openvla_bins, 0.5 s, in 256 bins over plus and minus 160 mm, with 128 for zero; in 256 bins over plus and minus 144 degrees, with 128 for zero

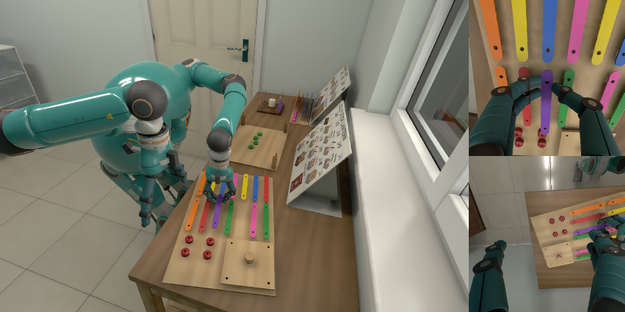R -162 93 587, -3 82 57, 31 -54 78, 126, tips 0 -75 146, 12 74 147, -12 74 147. L -51 147 873, -3 82 57, 99 9 -7, 13, tips 0 15 146, 12 -15 146, -12 -15 147. Base. Camera 666, 3 -82 -57

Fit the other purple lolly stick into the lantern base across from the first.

128 128 128 128 128 128 255 128 128 128 128 128 128 128 128 128 156 55 164 128 129 128 1 128 128 128 128 128 128 128 128 128 128 128 128
